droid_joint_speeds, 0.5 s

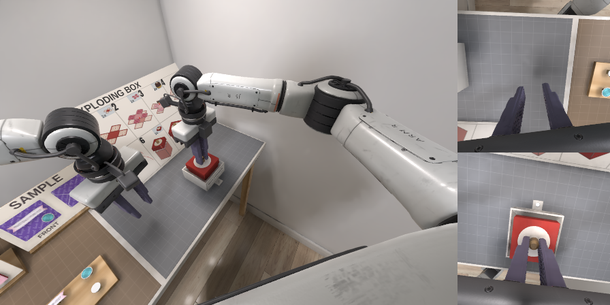R joints 83 12 -85 74 -98 92 20, 517 -34 94, 0 0 -100, 66 -75 0, 17. L joints 101 41 -108 117 -87 77 -54, 391 151 99, 0 0 -100, -78 62 0, 33. Torso joints 359. Base. Head -16 48. Camera 145 -22 524, 64 -18 -74, -28 -96 0

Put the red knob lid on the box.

[0.00, 0.01, 0.00, 0.01, 0.00, 0.00, 0.00, 0.67, 0.00, 0.00, 0.00, 0.00, 0.00, 0.00, 0.00, 0.75, 0.000, 0.000, 0.000, 0.000, 0.00, 0.00]
